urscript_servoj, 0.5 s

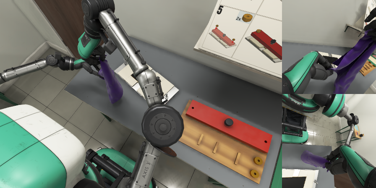R joints 125 1 -75 61 123 -96 -76, 476 123 309, 31 2 -95, -75 62 -23, 0, tips 16 43 123, 21 55 125, 4 52 125, -12 48 122, -28 51 109. L joints 15 92 -10 121 142 -28 8, 486 187 145, -10 -85 -52, -99 12 -1, 0, tips 15 -40 125, 22 -50 126, 5 -48 126, -13 -47 122, -27 -49 109. Torso joints 152. Base. Camera 250 -245 783, 33 31 -89, 52 -85 -10
servoj([2.1831, 0.0108, -1.3127, 1.0633, 2.1387, -1.6668, -1.3195]) # right
rq_move(255) # right
set_thumb([0.016, 0.043, 0.123]) # right
set_index([0.021, 0.055, 0.125]) # right
set_middle([0.004, 0.052, 0.125]) # right
set_ring([-0.012, 0.048, 0.122]) # right
set_little([-0.028, 0.051, 0.109]) # right
servoj([0.2666, 1.6080, -0.1778, 2.1070, 2.4720, -0.4901, 0.1366]) # left
rq_move(255) # left
set_thumb([0.015, -0.040, 0.125]) # left
set_index([0.022, -0.050, 0.126]) # left
set_middle([0.005, -0.048, 0.126]) # left
set_ring([-0.013, -0.047, 0.122]) # left
set_little([-0.027, -0.049, 0.109]) # left
set_torso([0.152])
set_base([0.000, 0.000, 0.0000])

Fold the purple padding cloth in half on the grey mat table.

servoj([2.1879, 0.0109, -1.3104, 1.0635, 2.1396, -1.6687, -1.3175]) # right
set_thumb([0.017, 0.056, 0.118]) # right
set_index([0.020, 0.045, 0.121]) # right
set_middle([0.004, 0.048, 0.123]) # right
set_ring([-0.012, 0.049, 0.122]) # right
set_little([-0.027, 0.051, 0.109]) # right
servoj([0.3180, 1.6499, -0.2180, 2.1047, 2.5081, -0.5038, 0.1174]) # left
set_thumb([0.017, -0.060, 0.117]) # left
set_index([0.020, -0.038, 0.121]) # left
set_middle([0.005, -0.041, 0.122]) # left
set_torso([0.151])
